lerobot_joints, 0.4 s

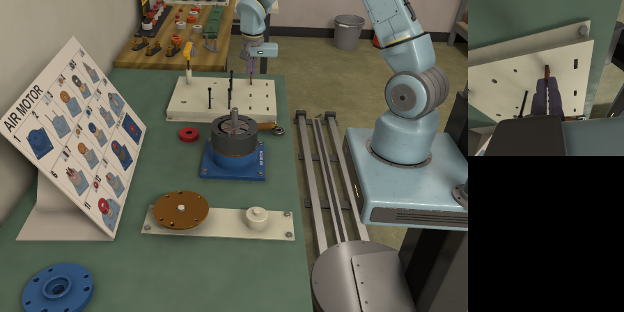R joints 46 33 16 107 -26 48 54, 467 -273 44, 1 0 -100, -100 -2 -1, 4. Torso joints 483. Base. Camera 447 932 574, 4 -81 -58, -100 -7 2
{"j1.pos": 45.9, "j2.pos": 32.8, "j3.pos": 16.4, "j4.pos": 107.2, "j5.pos": -25.7, "j6.pos": 48.3, "j7.pos": 54.0, "grip.pos": 5, "t1.pos": 482.6, "forward.pos": 0.0, "left.pos": 0.0, "turn_left.pos": 0.0}

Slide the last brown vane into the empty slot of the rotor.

{"j1.pos": 42.4, "j2.pos": 26.8, "j3.pos": 19.5, "j4.pos": 111.6, "j5.pos": -25.6, "j6.pos": 50.5, "j7.pos": 50.6, "grip.pos": 0, "t1.pos": 482.6, "forward.pos": 0.0, "left.pos": -0.2, "turn_left.pos": 0.0}
